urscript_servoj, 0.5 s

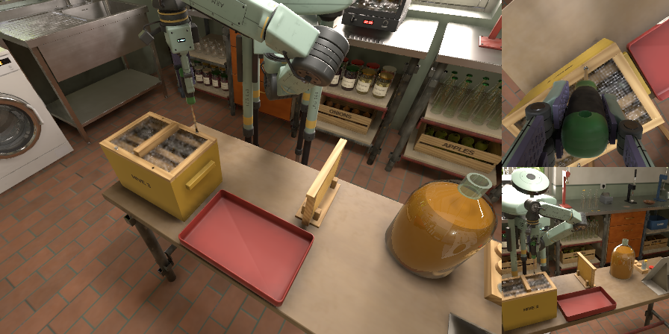R joints -20 121 54 106 46 110 -44, 455 -252 364, -2 1 -100, 87 49 -1, 31. Torso joints 601. Base. Camera 1078 -5 686, -70 -9 -71, -12 99 -1
servoj([-0.3417, 2.1193, 0.9467, 1.8431, 0.8066, 1.9241, -0.7713])
rq_move(190)
set_torso([0.601])
set_base([0.000, 0.000, 0.0000])

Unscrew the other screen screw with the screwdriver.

servoj([-0.3636, 2.1275, 0.9470, 1.8548, 0.7996, 1.8899, -1.8526])
rq_move(224)
set_base([0.000, 0.000, -0.0001])
